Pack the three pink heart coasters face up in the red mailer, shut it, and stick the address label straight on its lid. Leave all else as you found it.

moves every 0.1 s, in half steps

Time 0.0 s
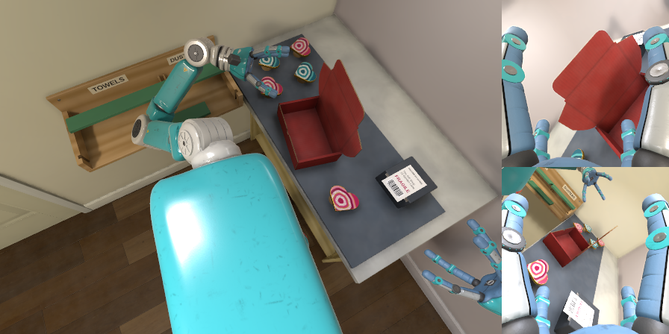C568 R594628257437510577577501564126t500427623i572500623m500572623r428500623e587671183 L517632366596507474475492404126t500573623i573500623m500427623r427500623e422674346

R500498500t500501500i499500500m500499500r501500500 L500498500t500499500i499500500m500501500r501500500
R498498498497500496500t500509500i491500500m500491500r509500500 L500500500498500500500t500491500i491500500m500509500r509500500
R493500497490500490500t500507502i492500503m500492503r508500503 L502504502494498503500t500493502i492500503m500508503r508500503
R489504494484500483500t500517503i474500504m500474504r526500504 L504508501489496504500t500483503i474500504m500526504r526500504
R486506492479500477500t500502499i498500499m500498499r502500499 L507512503485496507500t500498499i497500499m500503499r503500499
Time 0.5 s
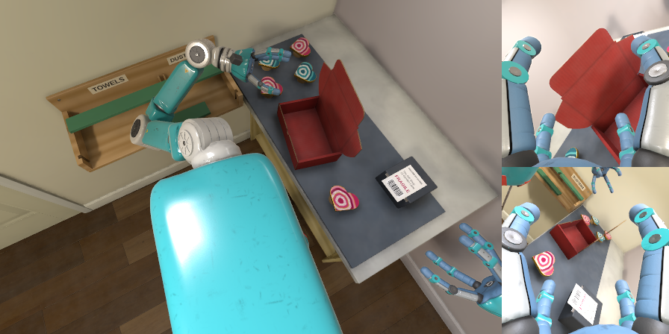C568 R593630256438523575577499564102t500441626i556500627m500556627r444500627e589669181 L518634366597508475477485404102t500559626i556500627m500444627r444500627e421674346

R486506490475500476500t500498498i504500497m500504497r496500497 L507514503481494508500i503500497m500497497r497500497
R484506491475500474500t500496497i508500496m500508496r492500496 L509516504479494508500t500504498i508500497m500492497r492500497
R484506491475500474500t500510501i485500500m500485500r515500500 L513518504479494508500t500491501i486500500m500514500r514500500
R484508493475500474500t500502500i500500499m500500499r500500499 L513518504479494508500t500477501i466500499m500534499r534500499
R484508493475500474500t500498499i504500499m500504499r496500499 L515516501479492508500t500502499i504500499m500496499r496500499
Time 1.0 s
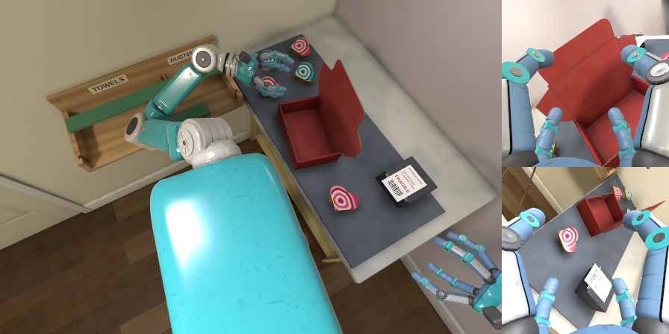C568 R589632254446551567577497564098t500443624i554500624m500554624r446500624e595659177 L521638368597511478483467407086t500552625i547500625m500453625r453500625e419672345

R484506491475500474500t500494499e520450478 L515516501479492508500
R484506491475498474500e523438469 L516518501479494508500
R484508491475498474500t500499500e520436476 L516518501479494508500
R484510491475498476500e515444485 L518516501479494508500
R482508491477498474500e513446493 L520516500479494508500
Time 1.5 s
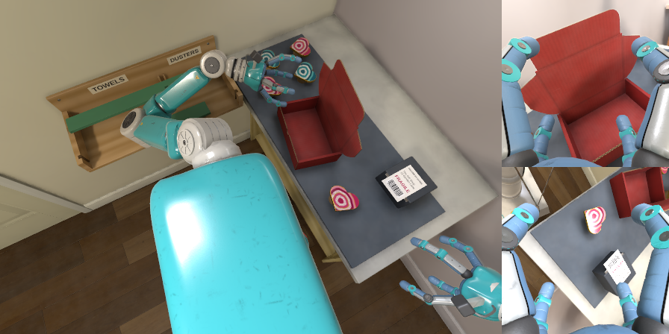C568 R585636251463579549574494567112t500437623i562500623m500562623r438500623e600644172 L526644368597514482493446416111t500562623i562500623m500438623r438500623e417669347

R482508491475496474500e513440495 L520516500479494508500
R482508491475496474500e511432496 L520516500479494506500
R484510491475498476500e508430498 L522516500479492506500
R484512489475496476500e506436501 L524516499481492508500
R484512489475496474500e504434509 L526518499479494508500
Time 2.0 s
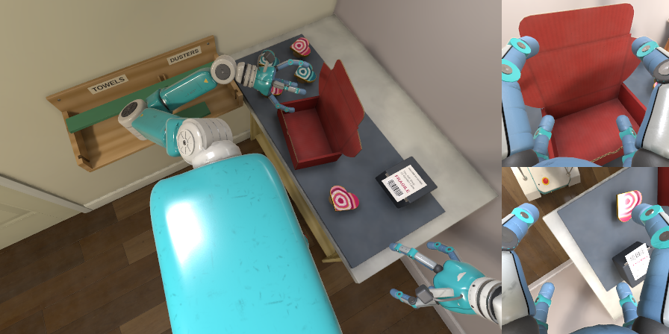C568 R582640248480594529571493570112t500437623i562500623m500562623r438500623e603626171 L532649368597517485501432427111t500562623i562500623m500438623r438500623e417664351

R484512489475496476500e501434516 L528516499479494508500
R484512489473494477500e499436518 L528516499479492508500e504468534
R483514487473494477500e499440525 L528516499481490508500e504466534
R483514487475494476500e495442527 L530516498481490508500
R483518485473492477500e494446532 L532516498479492508500
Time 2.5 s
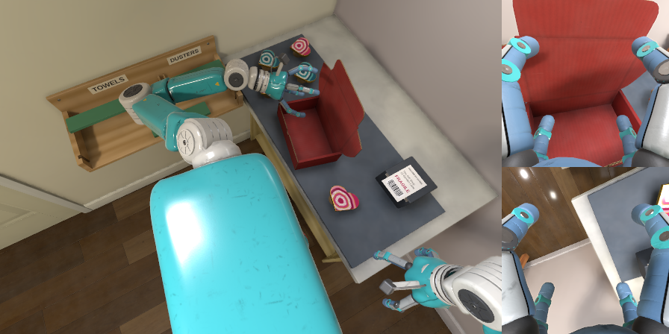C568 R578645243504600502565496576112t500437623i562500623m500562623r438500623e602609177 L541654367597522488512418444111t500562623i562500623m500438623r438500623e419657360

R484520483474490479500e492450532 L533514500479492508500
R486524480474488481500e490454532 L533512500481492510500
R488524480477486484500e492462524 L526510499485494507500
R492522481484486489500e492470514 L520506500489496504500
R495516487491490496500e494480503 L512504500493496503500
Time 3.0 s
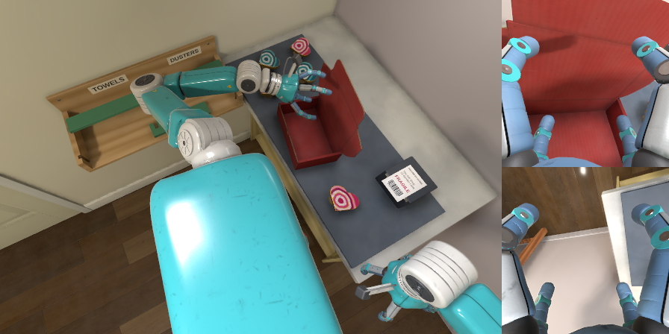C568 R575651238520597483555503583112t500437623i562500623m500562623r438500623e600597184 L549658367596526490519412457111t500562623i562500623m500438623r438500623e426656368

R499506494
hold
R500498498500500500500
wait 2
R498496500
L498496498
R498496500
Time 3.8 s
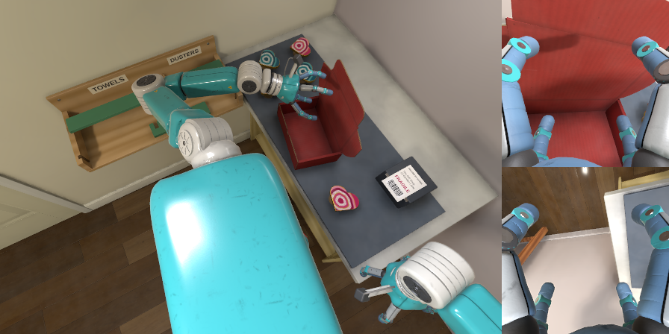C568 R575652237520596483555504584112t500437623i562500623m500562623r438500623e600596184 L549658367596527490520412458111t500562623i562500623m500438623r438500623e427656368

L498496498
hold
hold
hold
B500500503
B500500509
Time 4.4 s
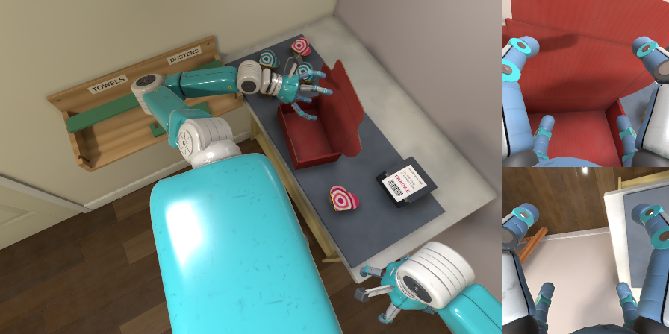C568 R575652237520596483555504584112t500437623i562500623m500562623r438500623e600596184 L549658367596527490520412458111t500562623i562500623m500438623r438500623e427656368

B500500517
B500500525
B500501530
L498498500 B500502535
B500503541
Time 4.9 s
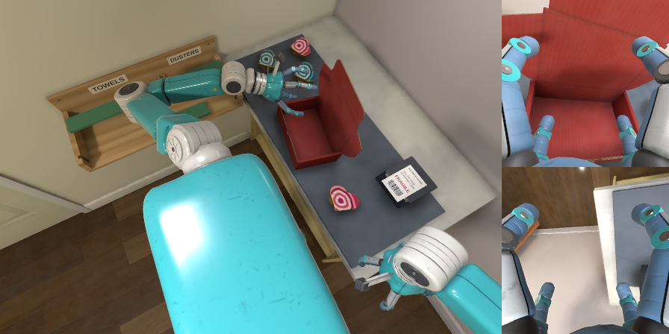C568 R576652245522596485546504589112t500437623i562500623m500562623r438500623e605596193 L536658371596527500525412460111t500562623i562500623m500438623r438500623e416656361

B500503547
L498498500 B500505552
R500498502 B500506556
B500507561
B500508565
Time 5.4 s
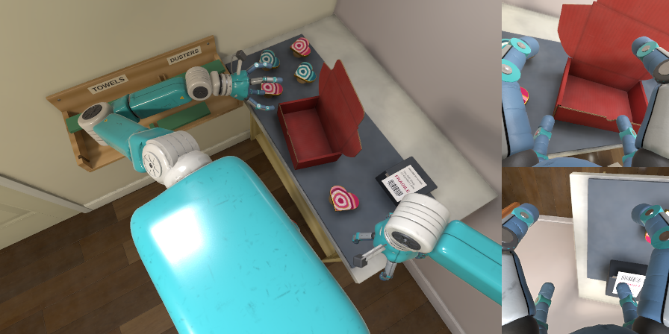C568 R575652259524596489529504596112t500437623i562500623m500562623r438500623e614596215 L513658376595527517531412465111t500562623i562500623m500438623r438500623e396656343

B500509568
L498498500 B500511572
B501512575
R498498500 B501514578
B501516579
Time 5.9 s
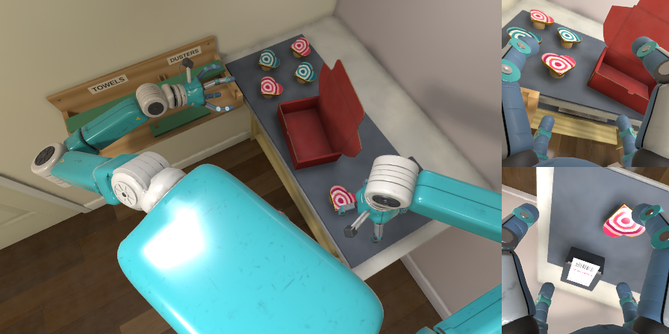C568 R569652281526596496499504600112t500437623i562500623m500562623r438500623e619596247 L475658375585527545540412476111t500562623i562500623m500438623r438500623e375656312

B502517582
B503519584
B504521582
B504522580
B504524575
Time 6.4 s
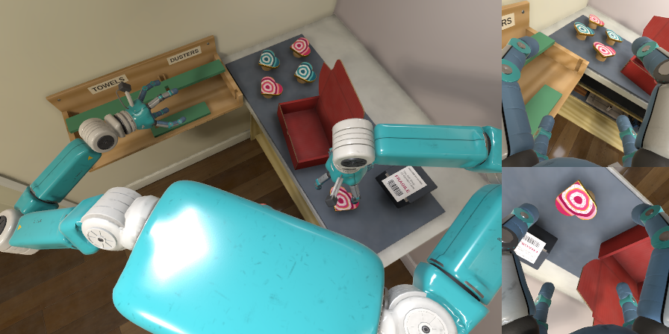C568 R556652303526596505467504594112t500437623i562500623m500562623r438500623e614596287 L437658361566527570546412490111t500562623i562500623m500438623r438500623e362656269

B504526573
B504528573
L498498502 B503529570
B502531566
B502533565
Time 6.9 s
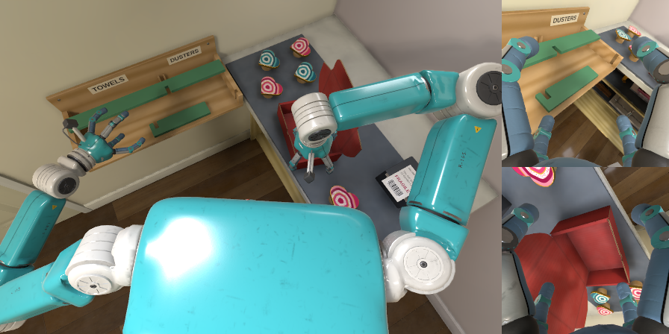C568 R538652320523596513440504580112t500437623i562500623m500562623r438500623e598596322 L407657339542527587547412505111t500562623i562500623m500438623r438500623e363656229

B502535562
B502537555
B501539549
B500541543
B499542540
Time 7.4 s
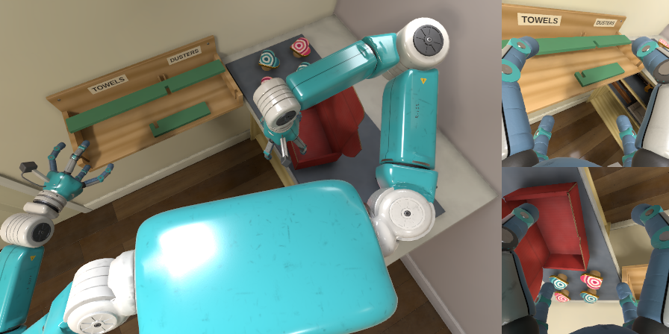C568 R520652330519596518422504563112t500437623i562500623m500562623r438500623e577596348 L388657316519527594544412516111t500562623i562500623m500438623r438500623e374656197

B499543540
B499545536
B498546528
L500498502 B498547519
B497548521
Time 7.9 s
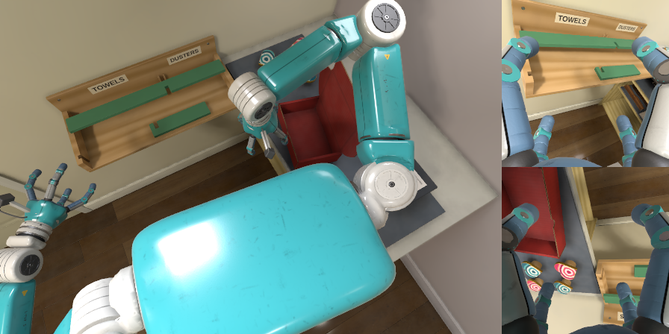C568 R508652334516596521414504551112t500437623i562500623m500562623r438500623e560596361 L380657302505527596541412522111t500562623i562500623m500438623r438500623e385656180

B497549516
B496550510
B496551506
B495551504
B499551502
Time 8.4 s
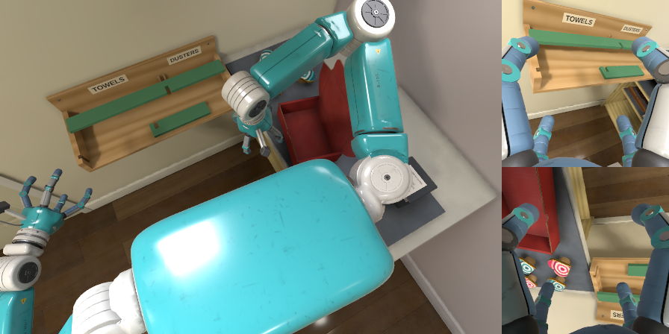C568 R505652335515596521412504547112t500437623i562500623m500562623r438500623e556596364 L378657297501527596540412524111t500562623i562500623m500438623r438500623e388656176

B511551505
R498498500 B528551492
L494502513 B540549481
B548547478
R502498500 B551546478
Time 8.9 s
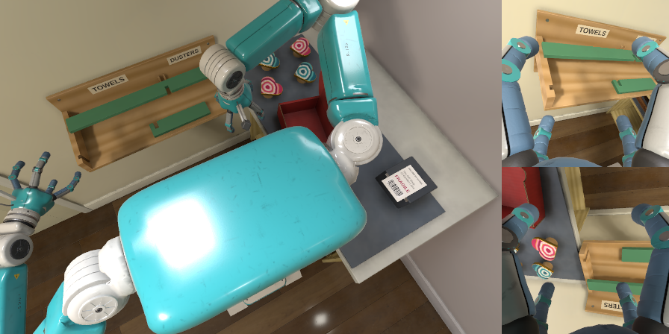C568 R493652352515596522410504543112t500437623i562500623m500562623r438500623e542596383 L368658309497527596539412526111t500562623i563500623m500437623r438500623e383656187

B551545478
B546545478
B536544478
B523544477
hold
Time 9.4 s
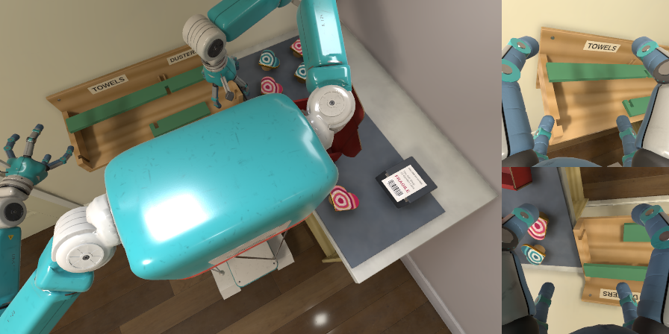C568 R483652372515597522410504543112t500437623i562500623m500562623r438500623e533596403 L358658329497527596539412526111t500562623i563500623m500437623r438500623e374656207

B501544472
B498543479
B497542486
B497541476
L504496497 B496540473
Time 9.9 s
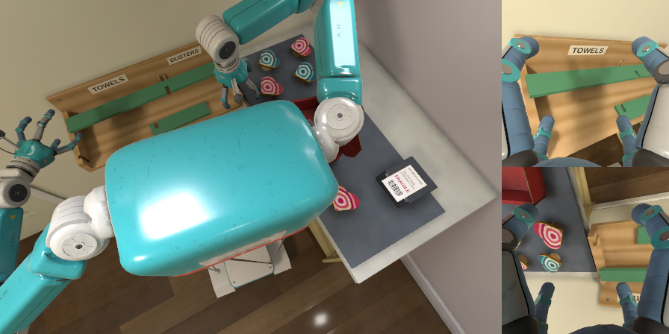C568 R491652370517596520415504553112t500437623i562500623m500562623r438500623e543596397 L362657341508527596542412521111t500562623i563500623m500437623r438500623e365656218

B496539467
R500498502 L500498502500502500500 B496538459
B496538451
R502498500 B495536443
L502498502 B493535439
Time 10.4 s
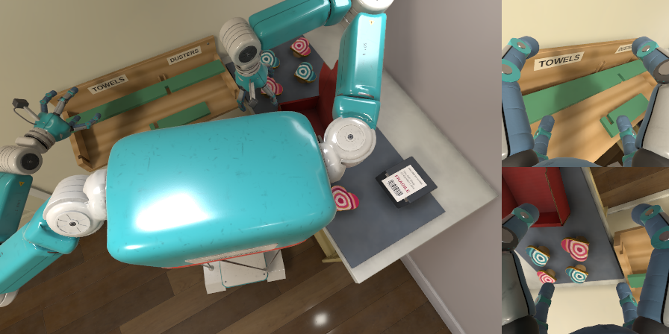C568 R506652366520596517427504568112t500437623i562500623m500562623r438500623e560596384 L374658363527527593545412512111t500562623i563500623m500437623r438500623e353656239

B493533439
B493530443
B493529437
B494527428
B494525429
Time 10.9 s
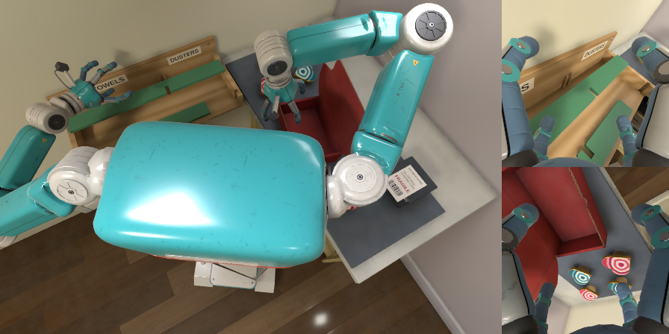C568 R524652354524596511447504585112t500437623i562500623m500562623r438500623e582596357 L396657385550527582547412500111t500562623i563500623m500437623r438500623e343656272

R500498500 B495523425
B495521422
L502498500 B496519421
B496517420
B497515418
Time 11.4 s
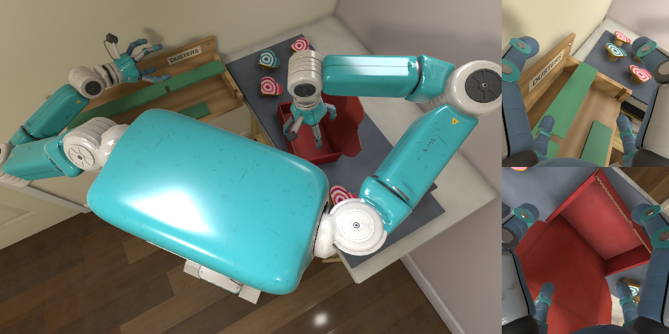C568 R541652336526596503475504597112t500437623i562500623m500562623r438500623e596596323 L428658405572527564545412486111t500562623i563500623m500437623r438500623e343656311

B498513419
B498511422
B499510422
B500508427
B501506429
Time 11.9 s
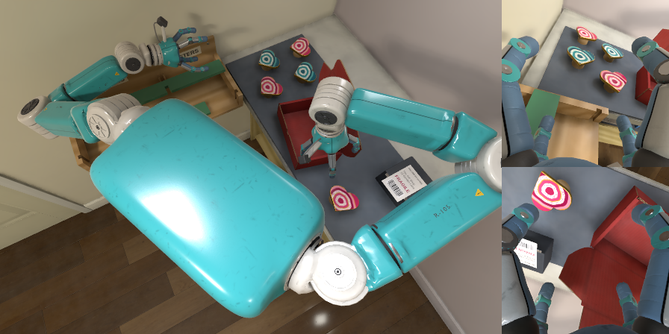C568 R550652318526596496500504600112t500437623i562500623m500562623r438500623e600596287 L457658413586527543540412475111t500562623i563500623m500437623r438500623e354656348

R502498500 B501505433
B501503440
B502502446
B503500452
B502500455
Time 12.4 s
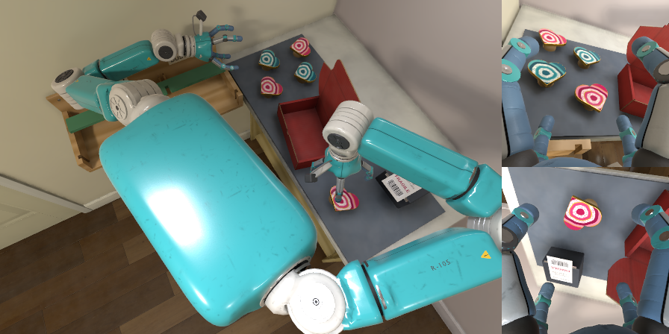C568 R555652301525596491523504597112t500437623i562500623m500562623r438500623e597596262 L487658415594527523533412467111t500562623i563500623m500437623r438500623e370656373

B501499460
B501497469
L498498500 B501496477
R500498502 B501496483
L496498501 B501495490
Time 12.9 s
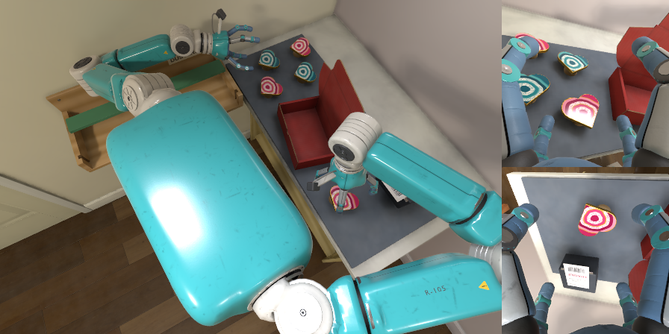C568 R557652295523596488532504595112t500437623i562500623m500562623r438500623e594596250 L499658414595527514530412464111t500562623i563500623m500437623r438500623e380656384

L496496499
hold
hold
hold
hold
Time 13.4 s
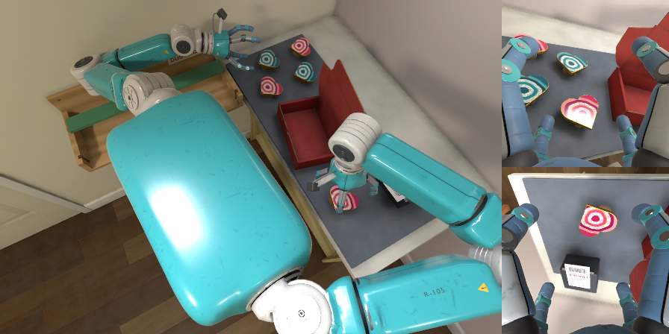C568 R557652295524596488532504595112t500437623i562500623m500562623r438500623e594596249 L499658414595527514530412464111t500562623i563500623m500437623r438500623e380656385

hold
hold
R503506493500496502500 L515506501492496500500 B500500500
R508516488499490504500 L533516504484490501500
R516524487501486506500 L550520507474486503500
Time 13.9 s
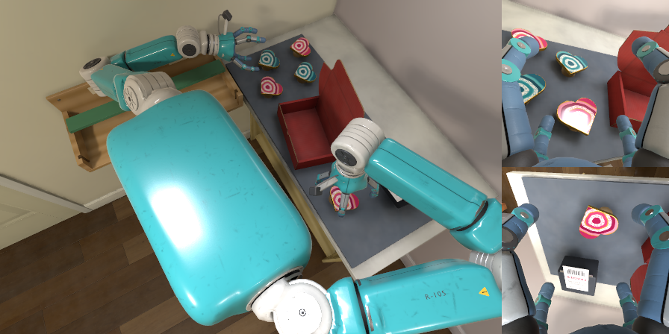C568 R558654293522597489527505596112t500437623i562500623m500562623r438500623e595597247 L504660415595528516532409473111t500562623i563500623m500437623r438500623e384660387

R518528486504484509500 L559522511469486506500
R520530488509482513500 L564524514465486509500
R521530494511482514500 L564522516465486511500
R520528498511482516500 L563520519468486512500
R520528500513484514500 L561520523468486514500
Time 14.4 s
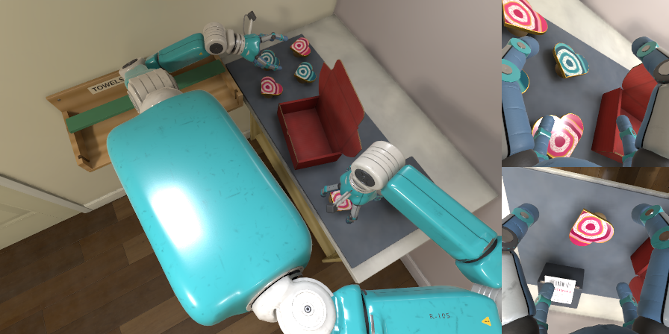C568 R563663292510599500511499599112t500437623i562500623m500562623r438500623e599607234 L521667420589542517542409507111t500562623i563500623m500437623r438500623e406671398

R523534504514484511500 L560518525469486518500
R524542510516482509500 L556516528469488520500
R523548516515480503500 L553516531472488522500
R524554518512482498500 L549516533472488524500
R522556520509482494500 L546514536474488525500
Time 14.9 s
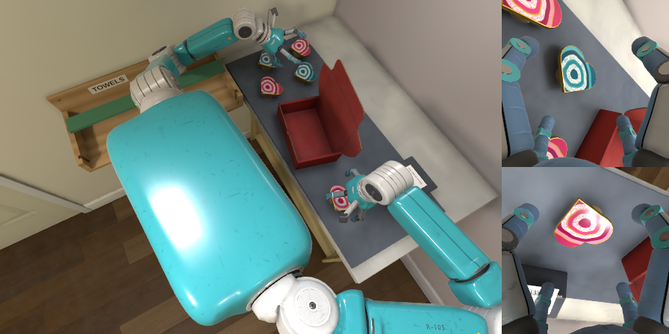C568 R570676296505599514494486599112t500437623i562500623m500562623r438500623e600618224 L536673429576563512556426537111t500562623i563500623m500437623r438500623e429669410

R518554521508484490500 L544512538476488525500
R511542516506488489500 L540512539479488526500
R506528511502492489500 L534512540479486528500
R501512506 L530510541481486530500
L527510544484488532500
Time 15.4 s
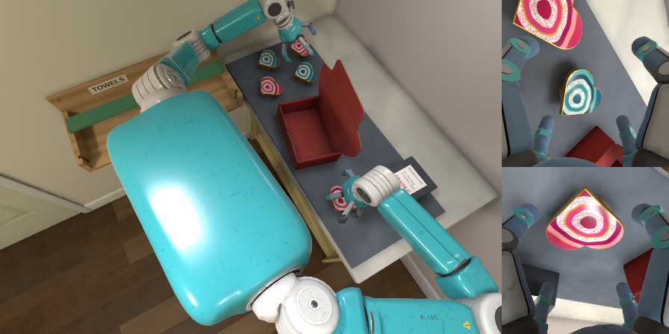C568 R572685299511598518484484597112t500437623i562500623m500562623r438500623e600625226 L546678440555583505567452557111t500562623i563500623m500437623r438500623e450661417

L523510545484486532500
L521510545486486531500
L517512548488486533500
L515510548490484532500
L509508539493486526500
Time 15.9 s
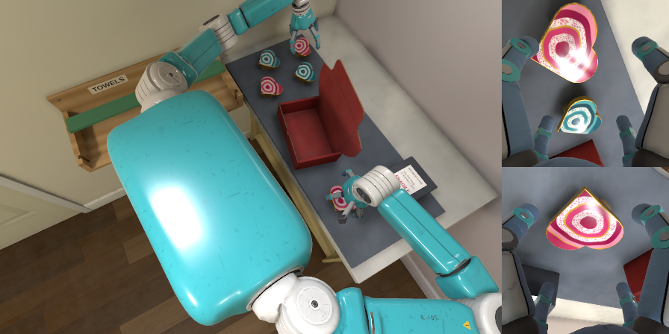C568 R572685299511598518485484598112t500437623i562500623m500562623r438500623e600625226 L551682453528596499568481570111t500562623i563500623m500437623r437500623e474647417

L503506528494490520500
L499502515498494511500
L499498506501498504500
hold
hold
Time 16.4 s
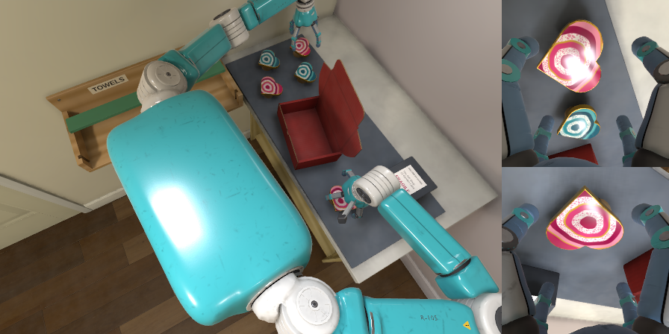C568 R572685299511598518485484598112t500437623i562500623m500562623r438500623e600625226 L552683456521598498567487573111t500562623i563500623m500437623r437500623e483640415

R500508500493500503500t500505500i495500500m500495500r505500500 L500514502503498506500t500493500i496500500m500504500r504500500
R500520502485500507500t500506500 L501532506504498511500i495500500m500505500r505500500
R501532504481498510500i495500500m500495500r505500500 L503540507504498511500i495500500m500505500r505500500
R501538504480498512500i494500500m500494500r505500500 L503540507506498511500i495500500m500505500r505500500
R498536500483498509500t500501500i494500500m500494500r506500500 L498534502506498509500i495500500m500505500r505500500
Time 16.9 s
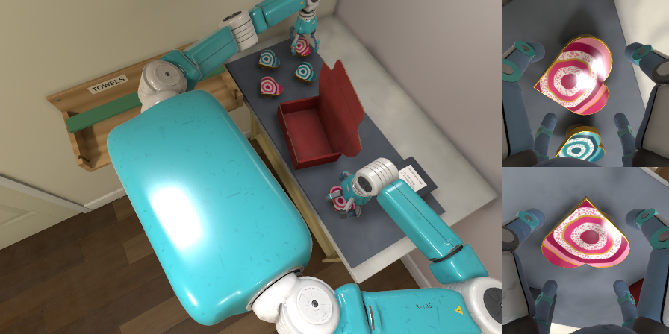C568 R572693300502600503484497599099t500443623i555500623m500555623r444500623e600628232 L552693458511599502567491574098t500556623i556500623m500444623r444500623e490639411

R498532500491498506500t500502500i494500500m500494500r506500500 L498528500t500499500i495500500m500505500r505500500
R498518498496500503500t500503500i494500500m500494500r506500500 L498516500500498502500t500498500i495500500m500505500r505500500
Rt500504500i494500500m500494500r506500500 Lt500497500i495500500m500505500r505500500
Rt500504500i495500500m500495500r506500500 Lt500497500i495500500m500505500r505500500
R500496500t500504500i495500500m500495500r505500500 Lt500497500i495500500m500505500r505500500
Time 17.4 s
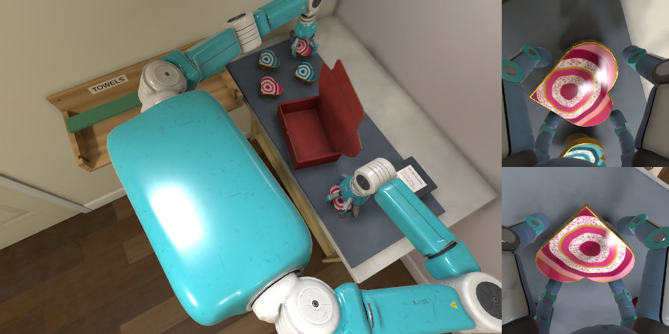C568 R572697299500600500484500599086t500448623i547500623m500547623r453500623e600631234 L552696458510599503566491574088t500552623i549500623m500451623r451500623e492639409

Rt500504500i495500500m500495500r505500500 Lt500496500i495500500m500505500r505500500
Rt500504500i495500500m500495500r505500500 Lt500496500i495500500m500505500r505500500
Rt500504500i499500500m500495500r505500500 Lt500496500i495500500m500505500r505500500
Rt500504500m500500501r500500501 Lt500497500i499500500m500505500r505500500
Rt500505500m500501500r499500500 Lt500496500m500505500r499500500
Rt500501500m500498500r501500500 Lt500495500m500499500r499500500
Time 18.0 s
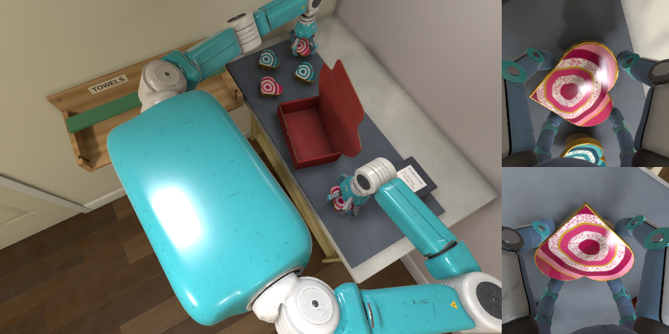C568 R572697300501600500484500599078t500454623i545500623m500545623r455500623e600631234 L552696458510599503566491574076t500546623i546500623m500457623r454500623e492639409

Rt500504500i491500500m500490499r510500499 Lt500499500m500501500r501500500
Rt500509499i484500498m500483497r517500497 Lt500495500i491500499m500509499r509500499
Rt500512498i481500497m500480496r519500496 Lt500491499i484500498m500517497r516500498
Rt500512498m500482496 Lt500488498i481500497m500520496r519500497
R498484498504500497500m500483497 L498484498498500498500
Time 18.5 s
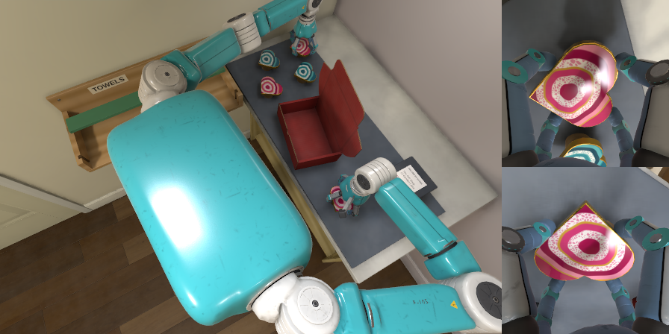C568 R572696300501600501484500599074t500455623i544500623m500542623r459500623e600631234 L552696458510599503566492574073t500544623i544500623m500457623r457500623e492639409

R498458498509500494500i481500497 L498460498493502497500
R494438499514494489500e504460481 L496434491489502494500m500520496
R486430501517486484500 L491416475482500491500i481499497
R478440504515480485500 L484430460482496491500i481499497
R478464504510476488500 L483464444489494494500
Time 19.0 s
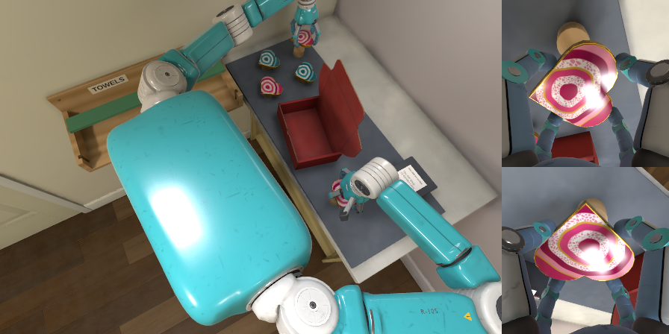C568 R570683300510599513475490596074t500455623i544500623m500542623r459500623e600622231 L551681453516598492566496575073t500544623i544500623m500457623r457500623e485637414

R480482504506476489500 L481488432493494497500e443560513
R479486506504474487500 L477494423495494497500e443560509
R475488507504468487500 L473496412495492495500i481499497m501520496r517499497e431544513
R471490506503466485500 L469498402493492495500i481499497m501519496r517499497e428526516
R471492506503466485500 L468498398493492495500i481498497m501519496r517499497e436512514
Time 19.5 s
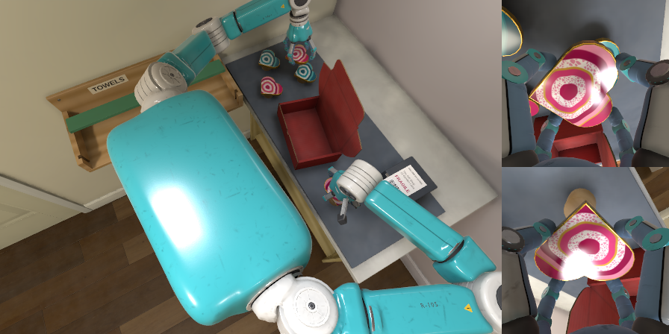C568 R564679303518596522445491583074t500455623i544500623m500542623r459500623e600620235 L543680428521597487559498580073t500544623i544500623m500457623r457500623e468650418

R471496508503466485500 L472498397493490495500i481498497m501520496r517499497e447510510
R471496510503466485500 L478498396493490495500i481498497m501520496r517499497
R471494508500466488500 L484500395493492497500i481498497m501520496r517498497
R473494507496466491500 L492496394493492495500i481498497m501519496r517498497
R475496507494470491500 L500496394493490495500i481498497m501519496r517498497
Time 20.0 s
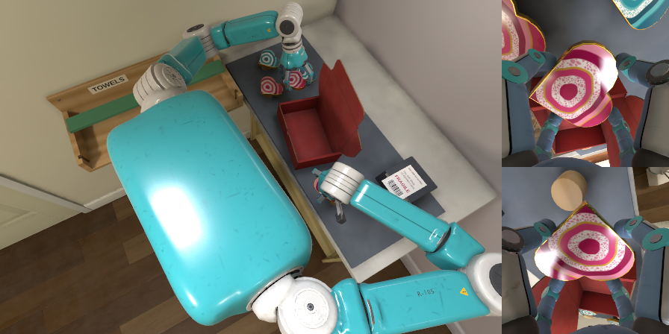C568 R556678305520594528421498561074t500455623i544500623m500542623r459500623e599618242 L539680399526595483552501585073t500544623i544500623m500457623r457500623e459655418

R479494506495476493500 L507496397493490495500i481498497m501520496r517498497
R487494505495484497500 L515494397493492495500i481498497m502520496r517498497
L521492396495492495500i481498497m502520496r517498497e550528472
L523492396495490497500i481497497m502519496r517498497
L523494398493490497500i481497497m502519496r517498497
